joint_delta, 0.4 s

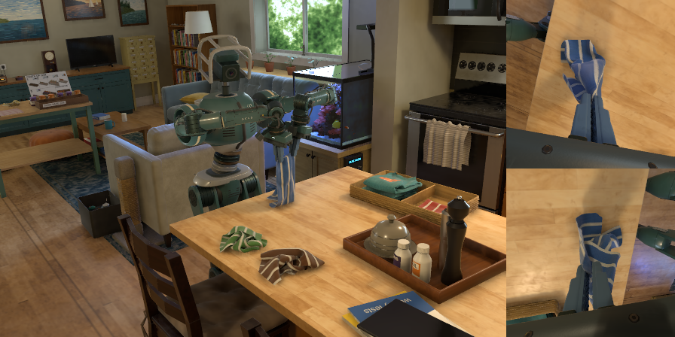R joints 106 23 -93 81 116 -92 -43, 475 -54 214, -14 17 -98, -97 -22 10, 7. L joints 107 25 -92 91 113 -85 -12, 454 34 213, -6 -22 -97, 97 20 -10, 3. Torso joints 457. Base. Camera 1956 -1214 843, -77 54 -33, 58 81 -5

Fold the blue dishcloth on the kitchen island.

R455449486398469510441493 L459483474424482518435498 B500500500
